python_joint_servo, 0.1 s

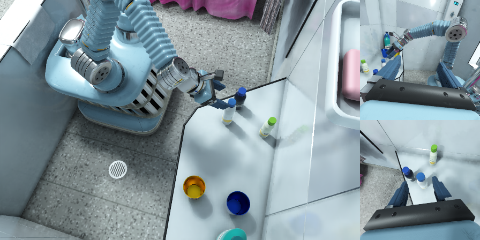R joints 115 -45 80 112 79 57 90, 572 -229 202, 64 27 -72, 39 -92 -1, 62. L joints 16 6 10 106 61 95 67, 404 110 367, -17 -98 -7, -99 17 0, 94. Torso joints 191. Camera 585 -676 955, -15 39 -91, 96 29 -3
right.servo_j([2.003, -0.789, 1.405, 1.955, 1.383, 0.997, 1.576])
right.gripper.move(0.062)
left.servo_j([0.272, 0.111, 0.177, 1.842, 1.064, 1.650, 1.178])
left.gripper.move(0.094)
torso.move(0.191)

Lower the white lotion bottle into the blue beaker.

right.servo_j([2.016, -0.793, 1.421, 1.947, 1.392, 0.992, 1.577])
left.servo_j([0.272, 0.112, 0.177, 1.842, 1.064, 1.651, 1.178])
